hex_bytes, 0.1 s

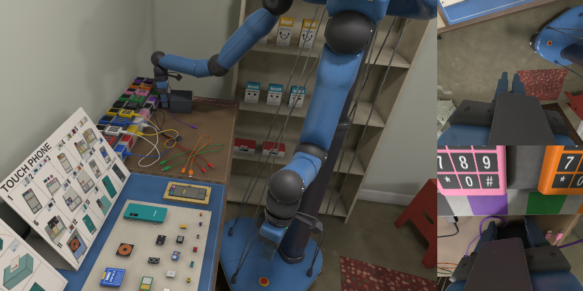R -213 757 1510, 12 99 1, -7 0 100, 62. L 186 679 543, 0 100 0, 49 0 87, 13. Base. Camera 792, 4 55 83, 100 -8 0

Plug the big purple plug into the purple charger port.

7B37FF806800800800580800800800800800800DC3800800800
